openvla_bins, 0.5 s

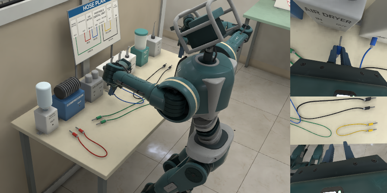R 206 -242 2027, -14 80 59, 35 -52 78, 31. L -185 -23 1960, -37 65 66, 50 -46 73, 14. Base. Camera 1977, 8 -81 -57

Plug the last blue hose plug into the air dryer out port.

128 128 128 128 128 128 71 123 129 131 127 131 130 0 128 128 128
